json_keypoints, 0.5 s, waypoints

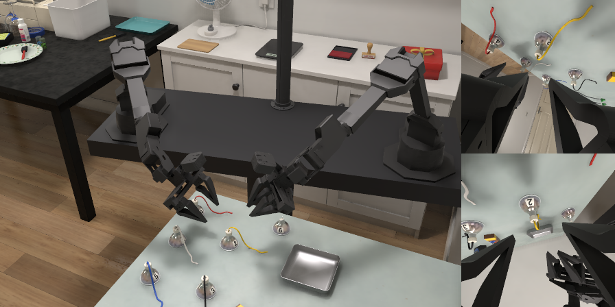R 492 -58 96, 9 74 -66, -99 16 4, 66. L 495 53 127, 23 -68 -69, 89 43 -13, 30. Camera 1384 277 914, -79 -24 -56, -27 96 -3
{"right": {"points": [480.8, -147.6, 175.7, 534.3, -65.1, 94.6, 449.4, -51.6, 97.9]}, "left": {"points": [467.0, 134.7, 209.8, 517.3, 63.4, 123.7, 472.8, 41.6, 130.2]}}

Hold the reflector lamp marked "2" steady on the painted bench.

{"right": {"points": [483.4, -144.4, 170.5, 537.7, -60.8, 91.1, 452.5, -49.4, 91.3]}, "left": {"points": [470.8, 134.1, 205.9, 521.6, 62.3, 120.5, 476.4, 41.6, 125.6]}}
